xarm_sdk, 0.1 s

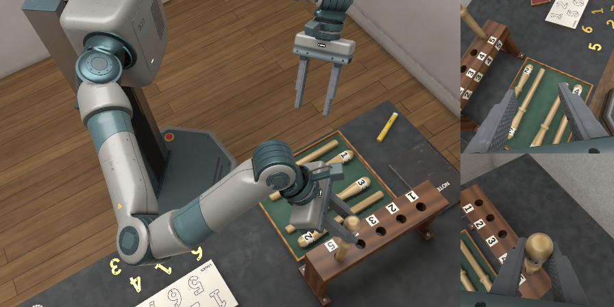R 704 -519 389, 61 -6 -79, -9 -100 0, 31. L 597 -216 387, -8 -56 -82, -96 26 -8, 60. Camera 609 -878 1281, -18 48 -86, 98 18 -10
right.set_servo_cartesian([704.2, -519.1, 389.4, 179.9, -37.5, -5.2])
right.set_gripper_position(205)
left.set_servo_cartesian([597.3, -216.4, 386.5, -174.3, -34.1, -108.1])
left.set_gripper_position(398)

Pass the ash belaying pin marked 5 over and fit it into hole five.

right.set_servo_cartesian([703.1, -518.7, 325.8, 179.9, -37.5, -5.1])
right.set_gripper_position(139)
left.set_servo_cartesian([597.2, -216.5, 386.5, -174.3, -34.1, -108.1])
